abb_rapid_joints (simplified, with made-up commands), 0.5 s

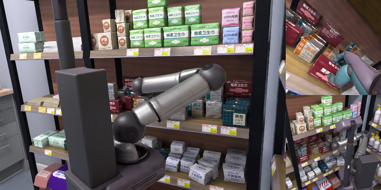R joints 29 65 97 129 -127 75 93, 451 264 958, 35 13 -93, 87 32 38, 32, tips 16 24 124, 21 70 125, 4 71 125, -12 69 122, -27 70 109. Torso joints 607. Base. Camera -391 -607 1330, 64 73 -25, 74 -67 -7
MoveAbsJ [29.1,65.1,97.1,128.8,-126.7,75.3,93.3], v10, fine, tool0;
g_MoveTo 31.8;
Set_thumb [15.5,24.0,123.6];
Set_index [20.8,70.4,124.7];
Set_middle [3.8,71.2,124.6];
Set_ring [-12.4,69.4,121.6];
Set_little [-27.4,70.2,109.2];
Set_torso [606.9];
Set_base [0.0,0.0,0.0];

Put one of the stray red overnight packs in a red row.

MoveAbsJ [30.3,63.2,100.9,127.4,-122.4,75.1,90.8], v50, fine, tool0;
g_MoveTo 10.9;
Set_thumb [15.9,34.0,122.4];
Set_index [20.8,63.6,124.5];
Set_middle [3.8,67.1,124.6];
Set_ring [-12.4,64.9,121.7];
Set_little [-27.5,66.2,109.5];
Set_base [0.0,-0.1,0.0];
